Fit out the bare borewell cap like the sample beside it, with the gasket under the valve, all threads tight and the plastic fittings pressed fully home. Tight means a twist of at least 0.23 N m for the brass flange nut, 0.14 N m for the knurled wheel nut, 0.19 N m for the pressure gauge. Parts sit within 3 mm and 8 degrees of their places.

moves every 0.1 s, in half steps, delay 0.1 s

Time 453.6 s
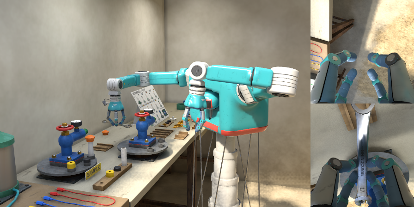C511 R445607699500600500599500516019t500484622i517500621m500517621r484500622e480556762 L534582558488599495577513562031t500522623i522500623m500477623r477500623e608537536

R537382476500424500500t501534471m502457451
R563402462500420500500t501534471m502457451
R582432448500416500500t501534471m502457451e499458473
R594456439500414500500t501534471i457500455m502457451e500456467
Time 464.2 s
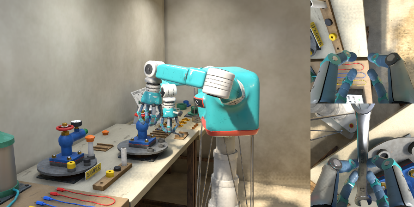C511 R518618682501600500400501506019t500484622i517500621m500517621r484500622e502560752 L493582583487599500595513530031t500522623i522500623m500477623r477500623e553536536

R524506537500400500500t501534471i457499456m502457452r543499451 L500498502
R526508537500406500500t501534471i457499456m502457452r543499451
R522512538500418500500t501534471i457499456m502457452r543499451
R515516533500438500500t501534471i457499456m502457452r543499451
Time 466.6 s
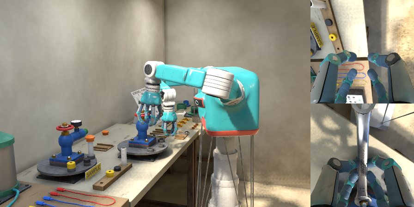C511 R517626695501600501443502418019t500484622i517500621m500517621r484500622e504561765 L492582583487599500595513530031t500522623i522500623m500477623r477500623e553537536

R502496500500500500500t501534471i457499456m502457452r543499451
Rt501534471i457499456m502457452r543499451
Rt501534471i457499456m502457452r543499451
R500498500t501534471i457499456m502457452r543499451
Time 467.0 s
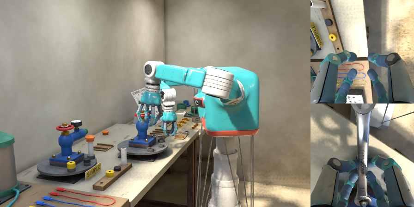C511 R517626695501600501444501417019t500484622i517500621m500517621r484500622e504561765 L492582583487599500595513530031t500522623i522500623m500477623r477500623e553537536

R496498499t501534471i457499456m502457452r543499451
R494496493500504500500t501534471i457499456m502457452r543499451
R500496484500518500500t501534471i457499456m502457452r543499451
R504496476500530500500t501534471i457499456m502457452r543499451
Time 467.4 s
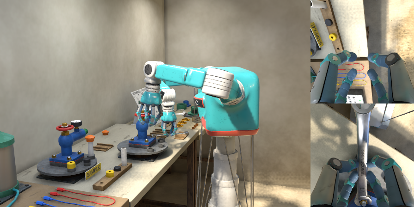C511 R517626694501600501441502419019t500484622i517500621m500517621r484500622e504561765 L492582583487599500595513530031t500522623i522500623m500477623r477500623e553537536

R503496470500534500500t501534471i457499456m502457452r543499451
R500496469500536500500t501534471i457499456m502457452r543499451
R499496469499536502500t501534471i457499456m502457452r543499451
R497496472498534500500t501534470i457499456m502457452r543499451
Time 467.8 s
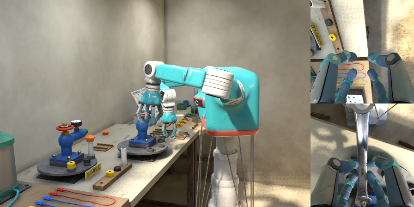C511 R517626689502600501423502436020t500484622i517500621m500517621r484500622e503562759 L492582584487599500595513530031t500522623i522500623m500477623r477500623e553537536

R496496474498530500500t501534470i457499456m502457452r543499451
R497496478500526500500t501534470i457499456m502457452r543499451
R496496483500520500500t501534471i457499457m502457453r543499452
R497496488498514500500t501534471i457499457m502457453r543499452
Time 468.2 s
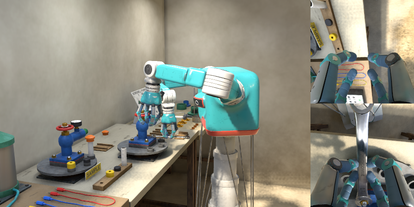C511 R516626685502600501412502452020t500484622i517500621m500517621r484500622e503564755 L492582584487599500595513530031t500522623i522500623m500477623r477500623e553537536

Rt501534470i457499456m502457452r543499451
Rt501534470i457499456m502457452r543499451
R499496496t501534470i457499456m502457452r543499451
Rt501534471i457499457m502457453r543499452
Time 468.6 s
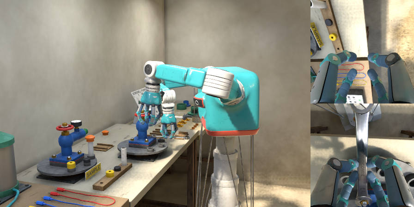C511 R516626684502600500411502455020t500484622i517500621m500517621r484500622e503564754 L492582584487599500595513530031t500522623i522500623m500477623r477500623e553537536

R500496498500500500500t501534471i457499457m502457453r543499452
R503496505500494500500t501534471i457499457m502457453r543499452
R511496510500490502500t501534471i457499457m502457453r543499452
R520496507t501534470i457499456m502457452r543499451
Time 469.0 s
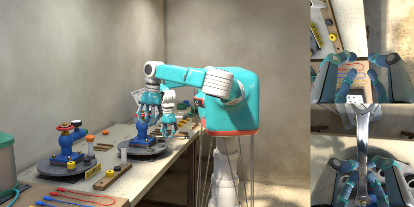C511 R516626684502600500412501452020t500484622i517500621m500517622r484500622e503564754 L492582583487599500595513530031t500522623i522500623m500477623r477500623e553537536

R528496505500498500500t501534471i457499456m502457452r543499451
R530496503t501534471i457499457m502457452r543499452
R525498502t501534471i457499457m502457453r543499452
R515498500t501534471i457499457m502457453r543499452
